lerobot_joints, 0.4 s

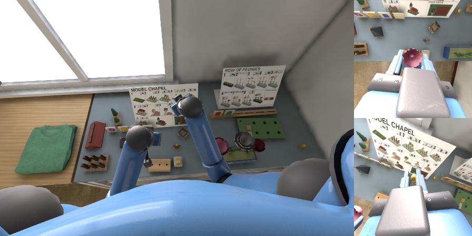R joints -25 3 126 -7 -90 -10, 512 -44 355, 62 15 -77, 46 -86 20, 18. L joints -32 -11 143 -9 -112 17, 353 82 326, 35 -6 -93, -18 -98 0, 50. Torso joints 831. Base. Camera 96 -2 959, 49 -5 -87, -9 -100 0
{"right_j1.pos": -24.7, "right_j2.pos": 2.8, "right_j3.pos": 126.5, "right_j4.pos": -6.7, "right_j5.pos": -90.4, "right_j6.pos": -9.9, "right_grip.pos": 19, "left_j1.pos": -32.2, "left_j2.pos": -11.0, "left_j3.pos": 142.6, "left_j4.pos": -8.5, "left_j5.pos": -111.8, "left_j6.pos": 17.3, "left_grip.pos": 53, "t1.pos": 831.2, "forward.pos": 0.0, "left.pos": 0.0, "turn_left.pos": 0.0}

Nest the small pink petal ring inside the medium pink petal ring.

{"right_j1.pos": -24.4, "right_j2.pos": 2.8, "right_j3.pos": 126.7, "right_j4.pos": -6.5, "right_j5.pos": -90.5, "right_j6.pos": -10.1, "right_grip.pos": 0, "left_j1.pos": -32.6, "left_j2.pos": -10.9, "left_j3.pos": 142.6, "left_j4.pos": -8.8, "left_j5.pos": -111.9, "left_j6.pos": 17.5, "left_grip.pos": 43, "t1.pos": 831.2, "forward.pos": -5.9, "left.pos": -48.4, "turn_left.pos": -0.1}
